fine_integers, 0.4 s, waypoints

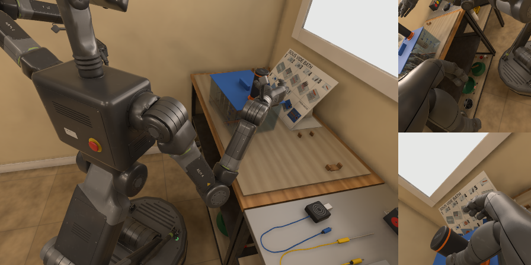R 469 -401 318, 86 51 -7, 51 -86 3, 81, tips 15 -2 124, 21 95 126, 4 95 126, -13 95 121, -28 95 107. L 298 356 268, 0 0 -100, 9 100 0, 68, tips 15 -5 124, 24 -88 125, 6 -89 126, -10 -40 66, -22 -39 60. Base. Camera -343 -504 719, 68 33 -66, 47 -88 4
46893,-40095,31837,-19910,-5735,-18784,8125,1535,-160,12449,2054,9455,12565,412,9476,12550,-1291,9505,12116,-2799,9542,10688,29767,35577,26807,1393,31365,-30,6848,1480,-496,12435,2381,-8830,12540,623,-8858,12562,-973,-3984,6587,-2167,-3937,5985,0,0,0

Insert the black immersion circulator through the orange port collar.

45488,-41005,35321,-19913,-5737,-18772,8154,1543,-150,12452,2050,9475,12561,418,9516,12546,-1286,9524,12114,-2799,9565,10693,29740,35558,26827,1394,31371,-16,6838,1489,-540,12433,2378,-8851,12539,619,-8909,12561,-976,-3977,6580,-2153,-3938,5997,3,1,-1
